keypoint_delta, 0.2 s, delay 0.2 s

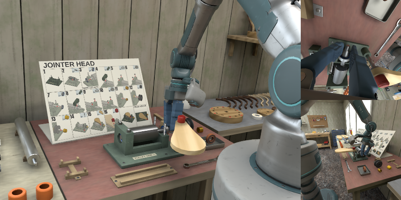R 115 411 1009, -5 97 -22, 49 -17 -86, 21. Base. Camera 1283, 2 30 95, 100 -8 0

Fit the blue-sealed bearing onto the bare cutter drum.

R491501494 B500500500
